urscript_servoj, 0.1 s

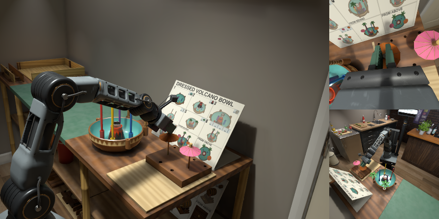R joints 14 13 103 -34 19 -138, 599 -167 166, 67 -35 -66, -47 -88 0, 11. Torso joints 406. Base. Camera -345 -635 668, 82 43 -37, 49 -87 6
servoj([0.2407, 0.2338, 1.7941, -0.5961, 0.3285, -2.4072])
rq_move(225)
set_torso([0.406])
set_base([0.000, 0.000, 0.0000])

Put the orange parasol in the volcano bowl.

servoj([0.2407, 0.2126, 1.7544, -0.5090, 0.3803, -2.4989])
rq_move(236)
set_base([0.000, 0.000, -0.0005])
